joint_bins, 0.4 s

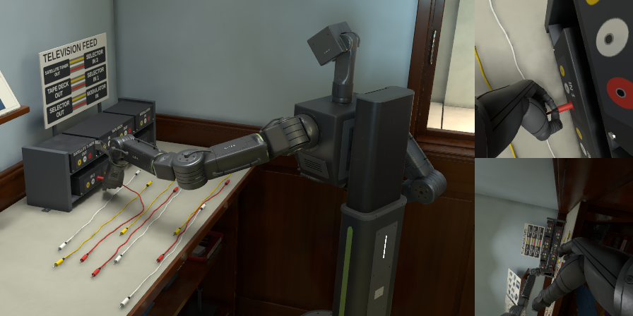R joints -48 10 7 126 131 -57 1, 244 -115 63, 2 86 50, 98 8 -18, 81, tips 13 -11 103, 18 89 104, 4 90 105, -10 90 102, -23 87 86. L joints 51 65 -47 69 74 -61 143, 614 511 47, 82 -35 -45, 27 -46 84, 0, tips 14 -31 90, 16 -46 92, 6 -36 56, -8 -35 49, -18 -34 45. Torso joints 630. Base. Camera -1117 1527 892, 68 -64 -36, -67 -74 3

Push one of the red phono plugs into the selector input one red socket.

128 128 128 128 128 128 128 255 128 128 128 128 128 128 128 128 128 128 128 128 128 128 128 128 128 128 128 128 128 128 33 127 132 128 127 124 129 127 128 130 128 128 131 128 128 128 128 128 128 128
